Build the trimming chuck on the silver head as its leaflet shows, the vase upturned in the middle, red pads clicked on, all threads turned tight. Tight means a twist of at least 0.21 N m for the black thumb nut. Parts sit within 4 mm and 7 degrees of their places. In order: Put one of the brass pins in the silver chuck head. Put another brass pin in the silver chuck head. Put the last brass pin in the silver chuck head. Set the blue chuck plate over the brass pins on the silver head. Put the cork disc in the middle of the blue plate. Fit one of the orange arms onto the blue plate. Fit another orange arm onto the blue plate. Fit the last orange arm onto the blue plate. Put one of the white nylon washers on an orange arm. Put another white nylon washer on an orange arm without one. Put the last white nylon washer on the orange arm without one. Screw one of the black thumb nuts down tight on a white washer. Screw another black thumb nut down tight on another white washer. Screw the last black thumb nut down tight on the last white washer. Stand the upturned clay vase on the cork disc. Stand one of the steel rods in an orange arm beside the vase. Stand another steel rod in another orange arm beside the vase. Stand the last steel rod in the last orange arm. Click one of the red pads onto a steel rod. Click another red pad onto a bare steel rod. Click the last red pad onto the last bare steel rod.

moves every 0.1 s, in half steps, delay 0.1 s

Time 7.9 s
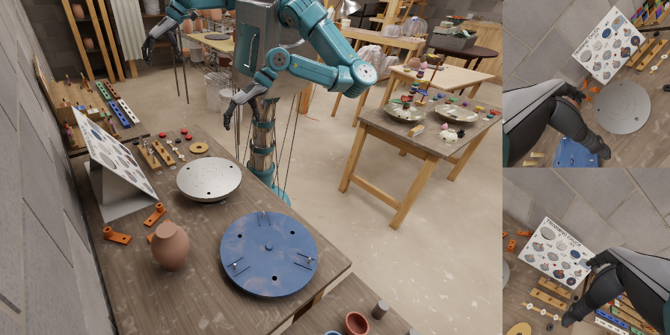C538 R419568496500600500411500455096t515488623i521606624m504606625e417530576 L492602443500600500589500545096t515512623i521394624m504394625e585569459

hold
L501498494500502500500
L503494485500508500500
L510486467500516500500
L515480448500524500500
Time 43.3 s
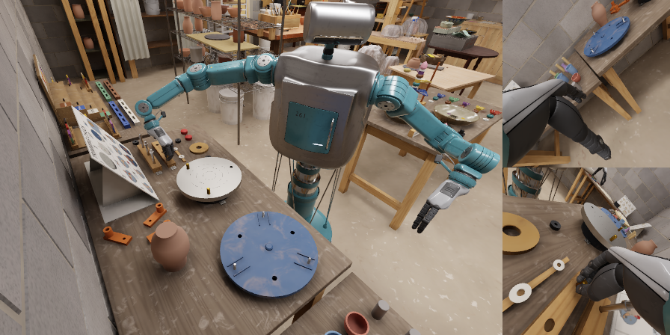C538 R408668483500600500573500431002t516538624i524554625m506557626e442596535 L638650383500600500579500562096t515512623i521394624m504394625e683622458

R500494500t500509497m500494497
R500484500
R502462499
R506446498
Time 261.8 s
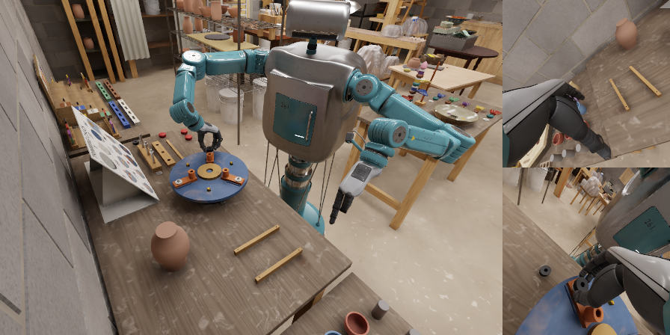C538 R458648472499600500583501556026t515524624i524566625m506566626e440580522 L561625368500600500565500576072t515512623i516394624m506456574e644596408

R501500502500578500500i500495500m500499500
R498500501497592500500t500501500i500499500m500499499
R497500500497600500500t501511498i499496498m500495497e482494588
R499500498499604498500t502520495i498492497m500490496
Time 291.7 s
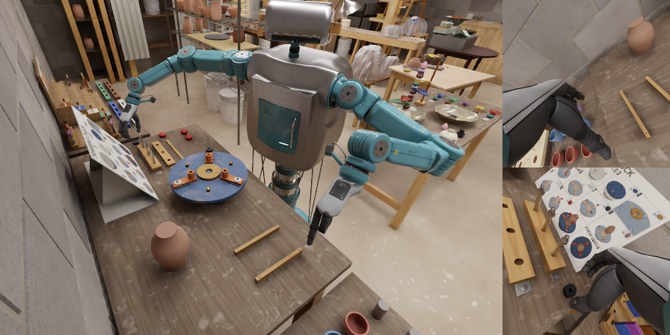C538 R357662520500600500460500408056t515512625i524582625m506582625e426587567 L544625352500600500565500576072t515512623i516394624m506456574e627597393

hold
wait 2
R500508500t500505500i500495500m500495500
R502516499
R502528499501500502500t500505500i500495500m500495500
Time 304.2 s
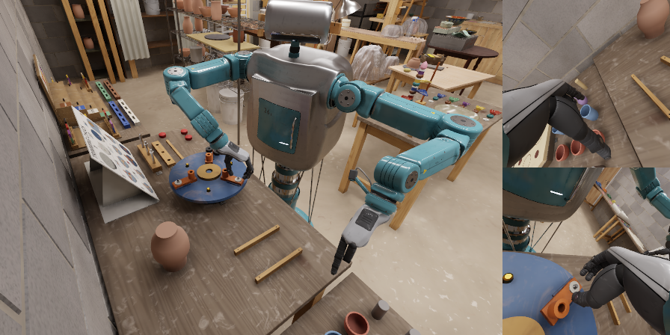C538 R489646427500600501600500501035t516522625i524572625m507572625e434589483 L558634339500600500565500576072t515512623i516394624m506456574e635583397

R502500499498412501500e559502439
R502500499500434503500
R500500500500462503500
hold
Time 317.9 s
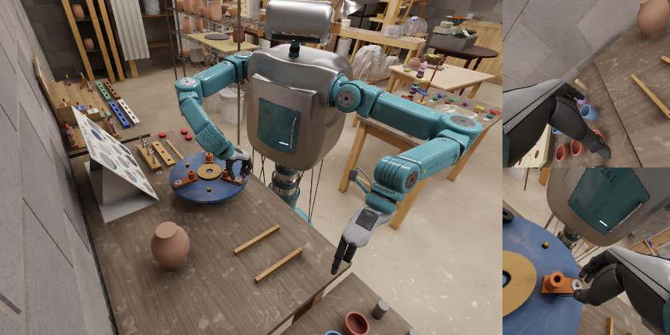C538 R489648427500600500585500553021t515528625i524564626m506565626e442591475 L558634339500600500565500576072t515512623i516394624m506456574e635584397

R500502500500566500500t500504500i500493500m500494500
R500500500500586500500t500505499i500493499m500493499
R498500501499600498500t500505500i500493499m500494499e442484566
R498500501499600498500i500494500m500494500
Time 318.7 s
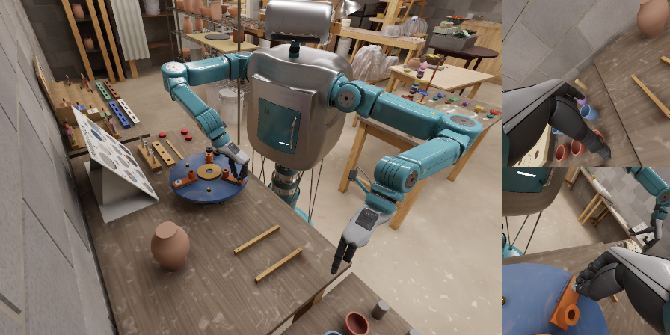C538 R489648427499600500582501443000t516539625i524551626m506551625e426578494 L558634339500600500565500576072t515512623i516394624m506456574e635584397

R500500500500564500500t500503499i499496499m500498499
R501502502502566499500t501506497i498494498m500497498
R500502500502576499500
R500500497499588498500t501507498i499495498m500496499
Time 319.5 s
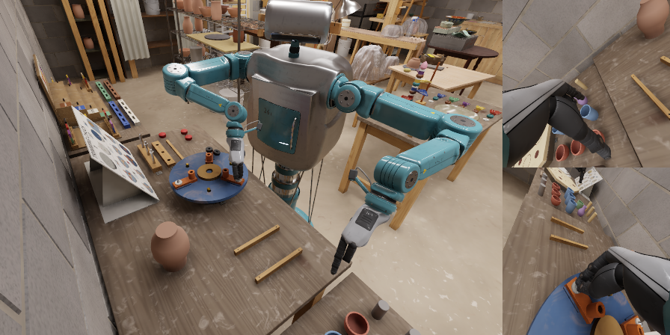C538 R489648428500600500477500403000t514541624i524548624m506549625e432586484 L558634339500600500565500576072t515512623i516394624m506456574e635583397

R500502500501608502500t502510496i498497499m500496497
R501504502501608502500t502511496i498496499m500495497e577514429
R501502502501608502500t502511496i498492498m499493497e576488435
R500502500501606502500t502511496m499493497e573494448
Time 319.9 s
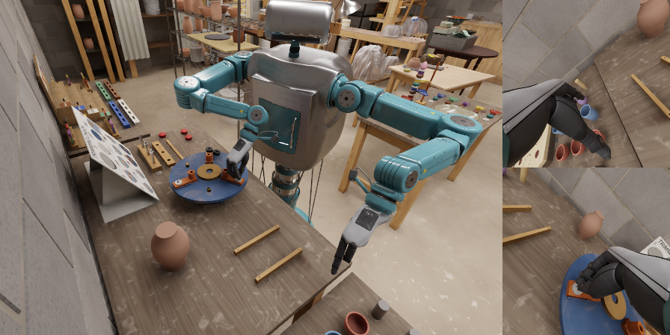C538 R489648427501600499415500447000t514543623i523549625m507550625e447589470 L558634339500600500565500576072t515512623i516394624m506456574e635583397

R502502499501592502500e559496461
R503502500503570500500e545486473
R503502500503540500500
hold
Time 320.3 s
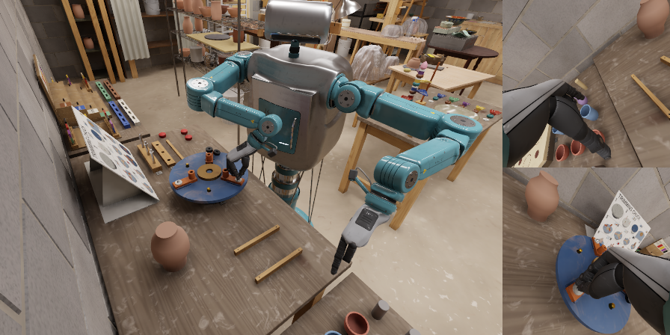C538 R489648427499600499400500503000t514542624i524546624m506550626e456587465 L557634339500600500565500576072t515512623i516394624m506456574e635584397

hold
R503502500502500499500
hold
R503502500502498499500t502505498i500501500m500498498
R503502500502494499500t502491500i501512502m500511500
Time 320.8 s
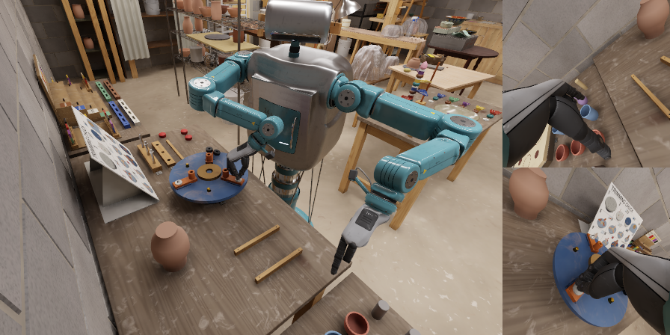C538 R489648427499600499400499506000t514542623i524546624m507551626e456587465 L558634339500600500565500576072t515512623i516394624m506456574e635584397

R503498500502482499500t501481501i502522502m501515500
R500492500502468499500t501481501i500522501m500519501
R498492501500444500500i500516500m500513500e468500518
R498496501500422500500i499509499e452508530
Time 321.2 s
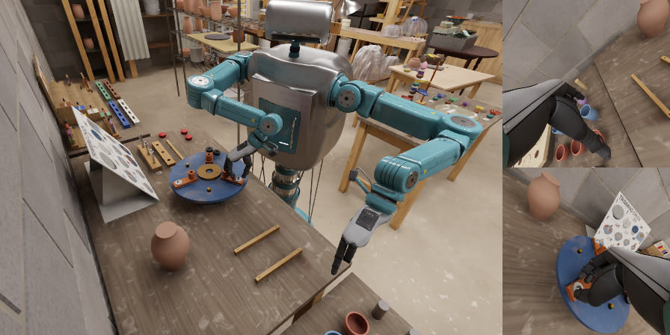C538 R489647427500600500402500482030t515524624i524568626m507569626e453586467 L558634339500600500565500576072t515512623i516394624m506456574e635583397

R498500501500408500500
R500500500500400500500
R500500500500394500500
R500500500500394500500e432468566
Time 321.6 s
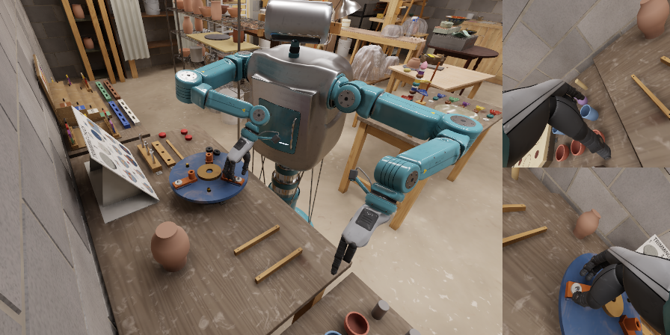C538 R489647427499600500438499422035t515522624i524572626m507572625e440583476 L558634339500600500565500576072t515512623i516394624m506456574e635583397

R498500501502394499500
R498500501502394499500e444468572
R498500501502394499500
R500500500502396499500e477452541
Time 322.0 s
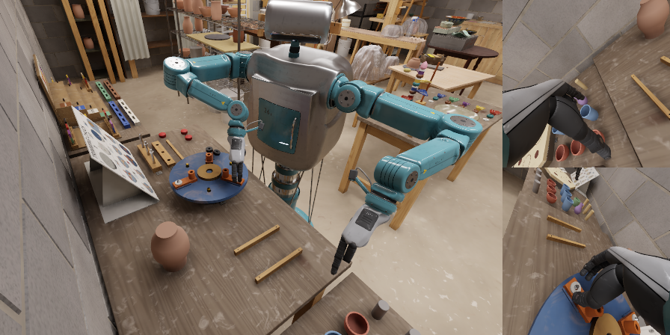C538 R489647428499600501511501401035t515522624i524572626m507572625e428576490 L558634339500600500565500576072t515512623i516394624m506456574e635584397

R499500498500414497500
R498498497500436497500
R499498498500446497500
R499498496499448498500
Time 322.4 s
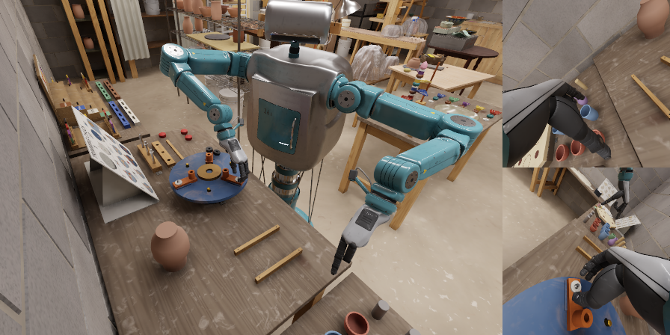C538 R489647428499600500560501420035t515522624i524572626m507572625e429566492 L558634339500600500565500576072t515512623i516394624m506456574e635583397

R499500496500448500500e493536501
R500500497500442500500e482586506
R498500501500438500500e488600504
R498500501500432500500e504594492
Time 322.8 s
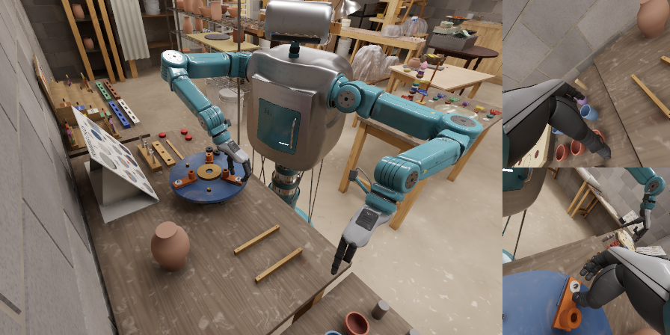C538 R489646427499600500587500451035t515522624i524572626m507572625e427579492 L557634339500600500565500576072t515512623i516394624m506456574e635583397

R501502502500416500500
R500502500500400500500
R500500497500392500500
R502500499500400500500
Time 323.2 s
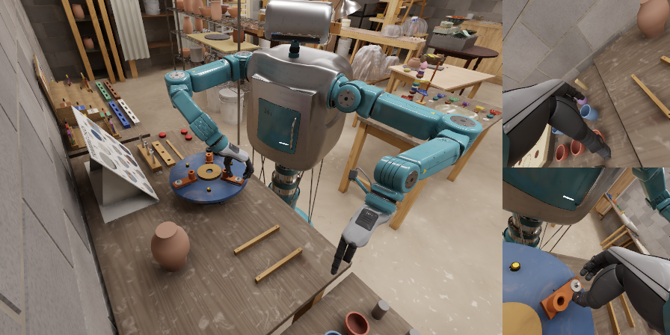C538 R489647427500600500599500516035t515522624i524572626m507572625e434590483 L558634339500600500565500576072t515512623i516394624m506456574e635584397

R503500500500418503500e555496444
R500500500500442503500
R499500498500470503500
hold
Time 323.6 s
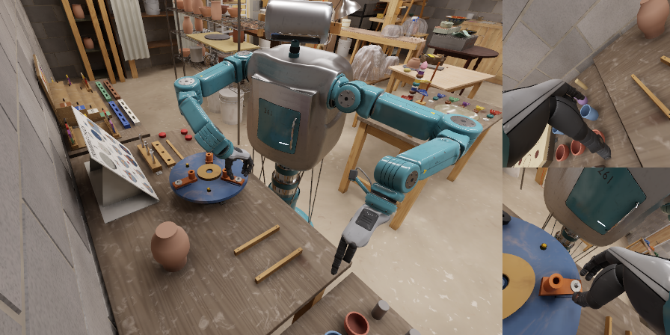C538 R489646427501600500582500557035t515522624i524572626m507572625e443590474 L558634339500600500565500576072t515512623i516394624m506456574e635584397

hold
R498506501501504502500t500502500i500497500m500498500
R501512502501506502500t500506500i500494500m500495500
R501510502500516500500i500494500m500495500
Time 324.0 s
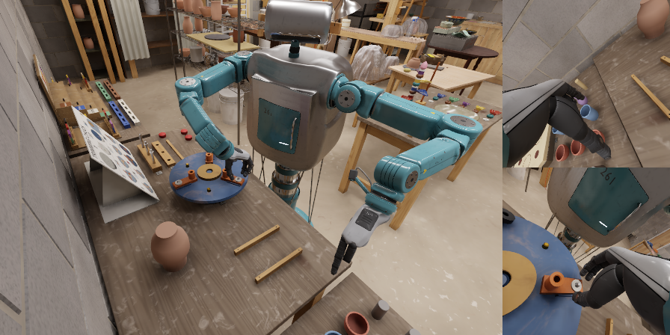C538 R489648427500600500583500555030t515524624i524569626m507570625e443591474 L558634339500600500565500576072t515512623i516394624m506456574e635584397

R500504500498532501500t500505500i500494500m500495500
R498500501498556501500t500504500i500494500m500495500e458496538
R498500501500578500500t500504500i500494500m500495500
R498500501499596498500t500504500i500494500m500494500e441488567
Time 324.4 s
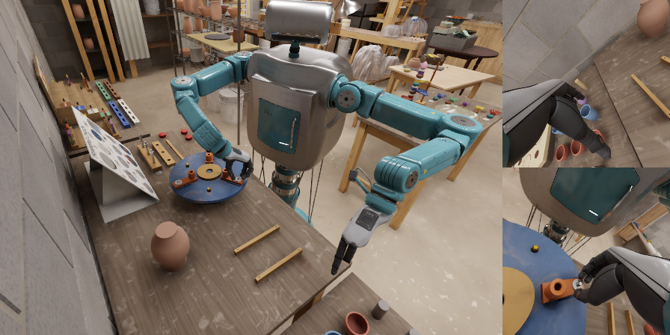C538 R489648428499600500598501520017t515530624i524561626m507563626e435591481 L558634339500600500565500576072t515512623i516394624m506456574e635583397

R500500500499602498500t500504500i500493500m500494500
R500498500499596498500t500504500i500493500m500494500
R500498500499586498500t500504500i500493499m500494500e471448538
R500498500497578500500t500504500i500498499m500494500
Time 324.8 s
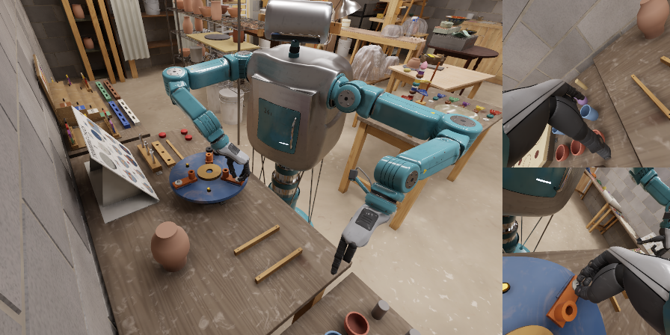C538 R489648428499600500588501453005t515535624i524554626m507556626e427584493 L558634339500600500565500576072t515512623i516394624m506456574e635583397

R500500500499574498500t500504500m500494499
R501500502500570497500t500505500e493496513
R501500502502572499500t500505500
R500500500500580500500t500505500
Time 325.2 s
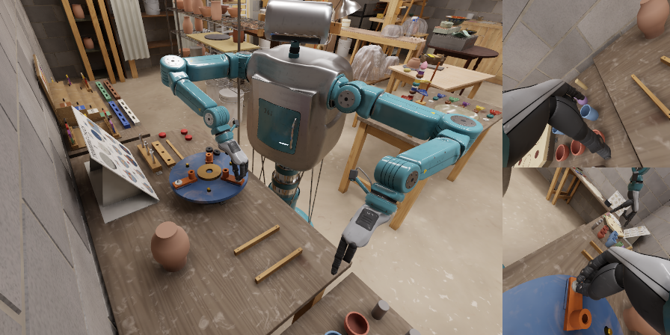C538 R489648428499600501553501415000t515539625i524554625m507551625e425580495 L558634339500600500565500576072t515512623i516394624m506456574e635583397

R500500497498586501500t500503499i499499500m499499500
R500500497497596500500t501505497i499497499m499497499
R500500497497604500500
R500500497498608501500t501507498i500496499m500496499e554538432
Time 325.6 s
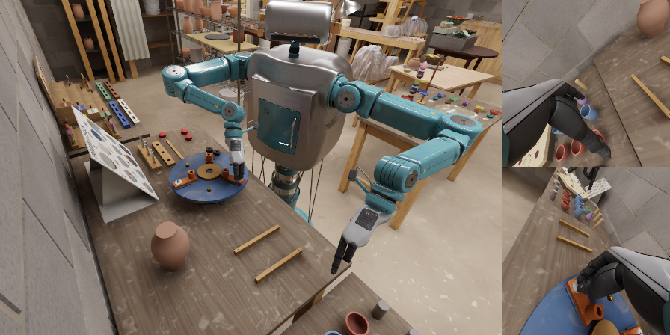C538 R489648428500600500488500401000t515540624i523552625m506549625e429589490 L558634339500600500565500576072t515512623i516394624m506456574e635583397

R500500497500608503500m500498499
R500502497500608503500t501508498m500497498e575526423
R500504500501608502500t501508497e577492424
R500504500501608502500t501509497i499497499m499496498e577470429
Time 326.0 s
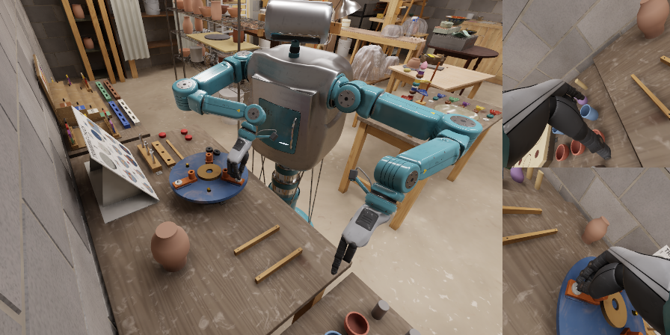C538 R489648427501600499422500438000t515542624i524551625m507550625e443593474 L558634339500600500565500576072t515512623i516394624m506456574e635584397

R500504500501608502500t501509497e572478443
R501502502501592502500t502510496i499496498m499494497e561482457
R500502500501572502500t502511496m500493497e543478471
R500502500501544502500
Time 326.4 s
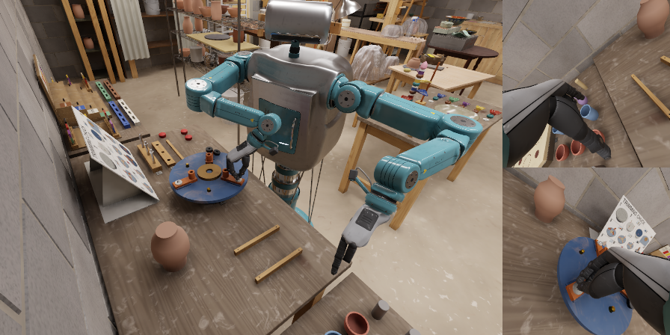C538 R489648428500600499400500499000t515543623i524550624m506550625e455588465 L558634339500600500565500576072t515512623i516394624m506456574e635584397

hold
hold
R500500500500500500500
hold
Ri498496499
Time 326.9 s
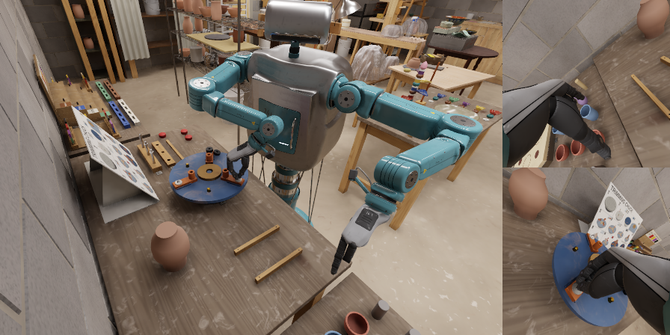C538 R489648428499600499400499507000t515543624i523550625m507550626e456588465 L558634339500600500565500576072t515512623i516394624m506456574e635583397

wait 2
R502502499502498499500t501507497i499499499m499496497
R502502499502496499500t500495500i501509501m500507499
R502500499502488499500t500483501i502517501m500515500
R500494500503474500500t500479501i502518500m501519501
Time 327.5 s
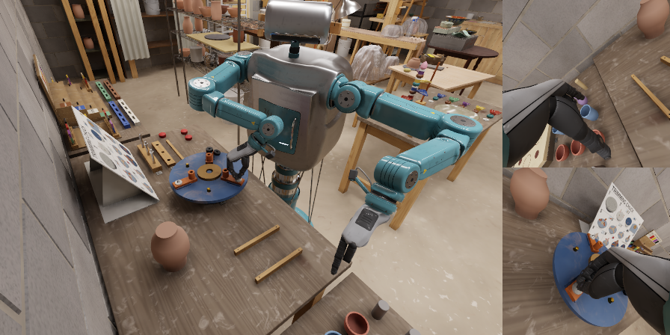C538 R489648427500600499400500504000t515541623i523555625m507553624e456587465 L558634339500600500565500576072t515512623i516394624m506456574e635583397

R498492501501452502500i500513500m500515501e476498514
R498496501500428500500m499508500e457506526
R500500500500410500500
R499500498500400500500
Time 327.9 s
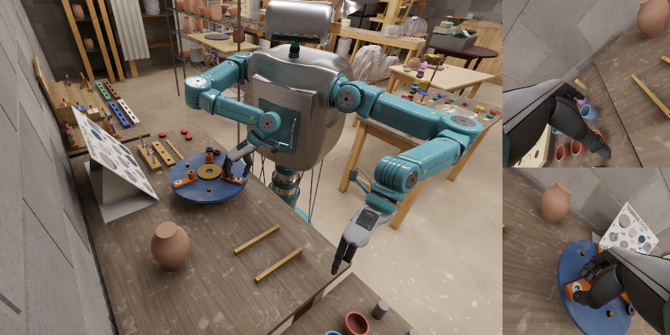C538 R489647427499600500407499464033t515522624i524571626m507571625e448586469 L558634339500600500565500576072t515512623i516394624m506456574e635583397

R500500500502396499500
R500500503502394499500
R498500501502394499500e434474572
R498500501502394499500
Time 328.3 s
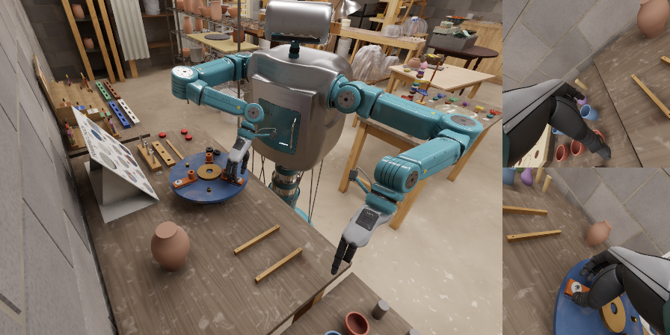C538 R489647428499600500458500409035t515522624i524571626m506571625e434580482 L558634339500600500565500576072t515512623i516394624m506456574e635583397

R500500500502394499500e452466566
R500502500500394497500
R499500498500408497500e488446527
R498496497500428497500
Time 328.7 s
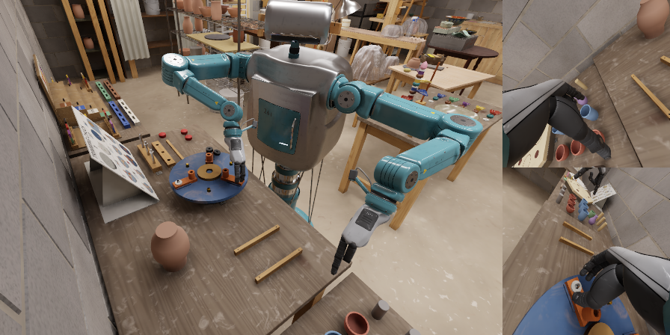C538 R489647428498600501533501405035t515522624i524571626m506571625e427572492 L558634339500600500565500576072t515512623i516394624m506456574e635583397

R499498498500442497500
R498498497500448497500e511480491
R498500497500448500500e496530498
R500500497500442500500e485578504
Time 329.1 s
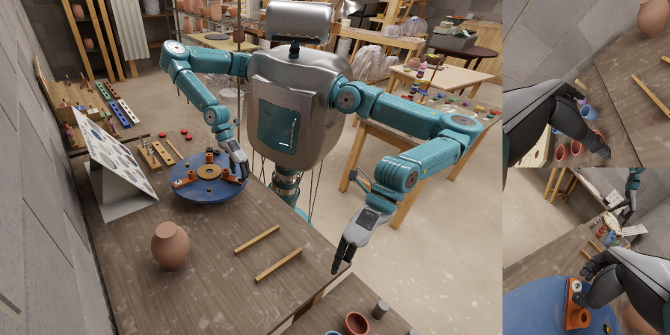C538 R489647427499600500569501427035t515522624i524571626m506571625e428568492 L558634339500600500565500576072t515512623i516394624m506456574e635583397

R500502500500440500500e488596504
R500500500500434500500e501594494
R500500500500418500500
R500502500500402500500
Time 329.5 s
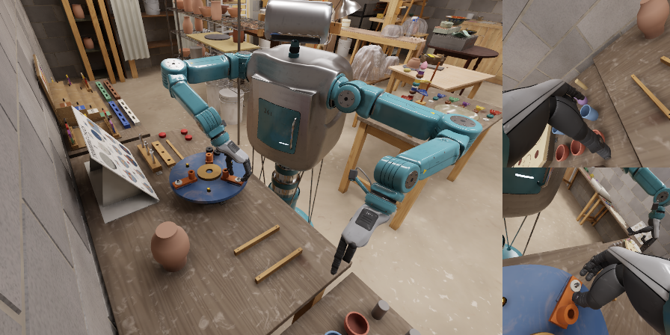C538 R489647427499600500594501466035t515522624i524571626m506571625e428586490 L558634339500600500565500576072t515512623i516394624m506456574e635584397

R500500500500394500500
R502500499501396502500
R502500499501414502500
R500500500501438502500e547492453
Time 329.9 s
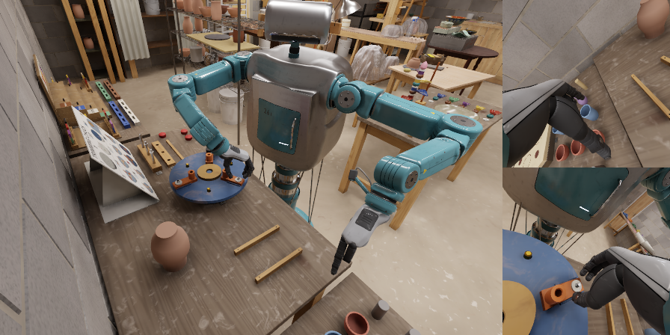C538 R489647427500600500593500538035t515522624i524571626m506571625e440591477 L558634339500600500565500576072t515512623i516394624m506456574e635583397

R500500500500466503500
hold
hold
R497502500i500499500m500499500
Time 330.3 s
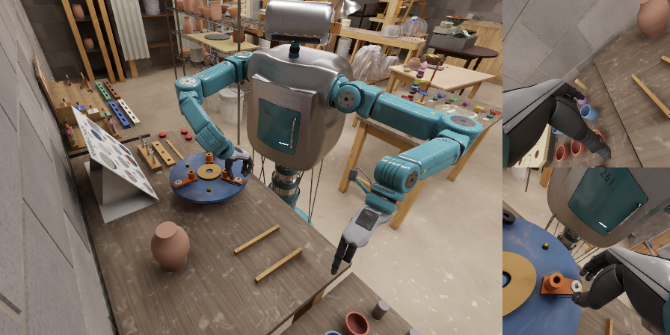C538 R489647427500600500582500557035t515522624i524571626m506571625e443590474 L558634339500600500565500576072t515512623i516394624m506456574e635583397

R500506500500502500500t500505500i500494500m500495500
R500512500500506500500
R500510500500516500500i500494500m500495500
R500504500500530500500t500503500i500494500m500495500
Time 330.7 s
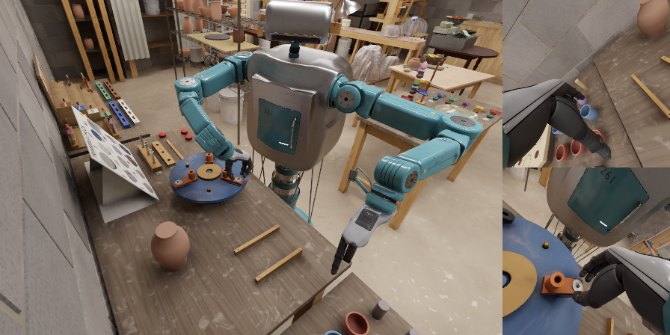C538 R489648427499600500584500554026t515526624i524566626m506567625e442591475 L558634339500600500565500576072t515512623i516394624m506456574e635583397

R500500500500556500500t500503500i500494500m500495500
R500500500498580501500t500503500i500494500m500495500e445496556
R498500501497596500500t500504500i500494500m500495500
R500498500499600498500t500504500i500494500m500495500e445478569
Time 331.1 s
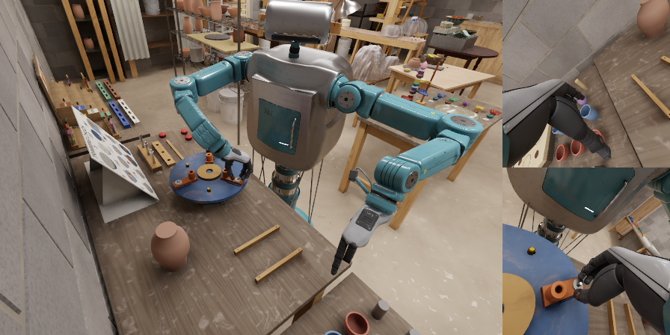C538 R489648427498600500599502511016t515529624i524559626m506561625e432590485 L558634339500600500565500576072t515512623i516394624m506456574e635583397

R500498500499594498500t500504501i500494500m500495500
R500500500499586498500t500504500i500496499m500495499e473446537
R500500500499580498500t500505500i499499499m500495500
R498500501499574498500t500506500m500495500e491456515
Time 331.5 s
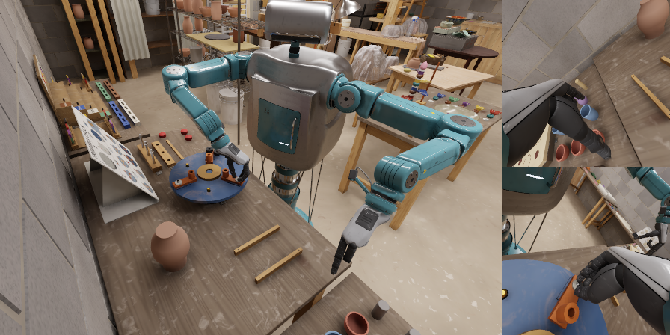C538 R489648427499600500585501447006t516533625i524554626m506555625e426580493 L558634339500600500565500576072t515512623i516394624m506456574e635583397

R500500500499570498500t500505500e493498513
R500500500500572500500t500505500
R500500500500580500500t500505500
R500498497497586500500t500505498i500497499m500498499
